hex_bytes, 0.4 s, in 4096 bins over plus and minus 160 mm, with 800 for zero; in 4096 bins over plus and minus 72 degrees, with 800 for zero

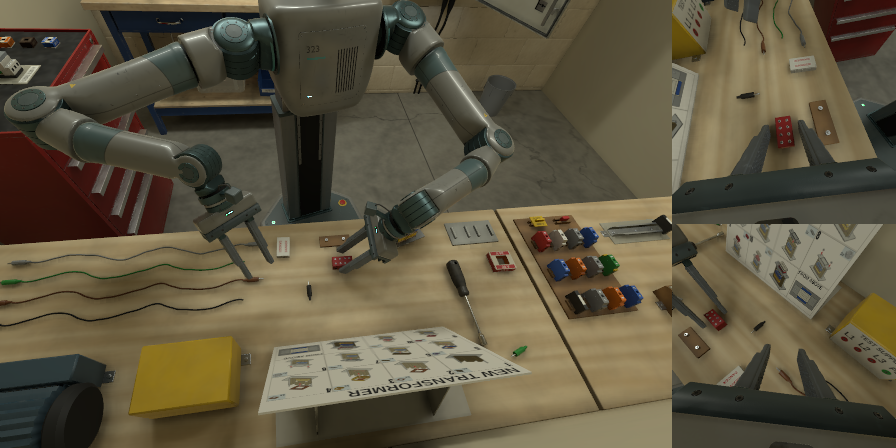R -141 663 339, 39 82 -41, -73 0 -69, 50. L 69 744 407, -57 82 -6, -10 0 99, 52. Base. Camera 775, 5 82 57, 100 -6 0

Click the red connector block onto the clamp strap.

8008008008008008009C97F580181E800800800980800800800
